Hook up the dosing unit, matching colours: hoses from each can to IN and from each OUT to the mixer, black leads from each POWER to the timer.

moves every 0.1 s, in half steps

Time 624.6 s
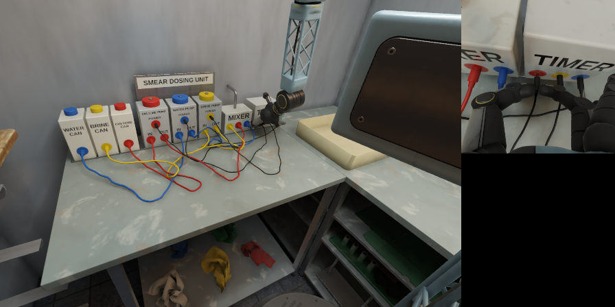C535 R553625495478573565589488544005t500482658i530626655m500510661r470622659e559462423

hold
R499498504
hold
R498498506
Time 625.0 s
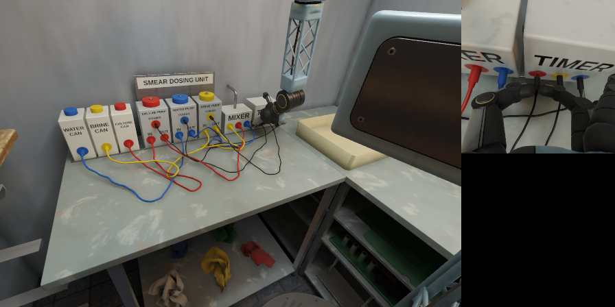C535 R553625495478573565589488544005t500482658i530626655m500510661r470622659e560462423

R497498510
R495496511
R495496511
R495500509
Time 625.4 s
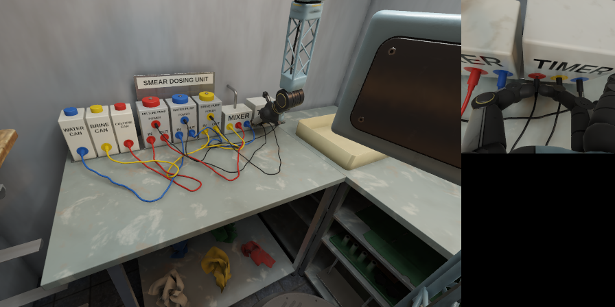C535 R553624496478573565589488544005t500482658i530626655m500510661r470622659e560461423

hold
hold
hold
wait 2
R497498503
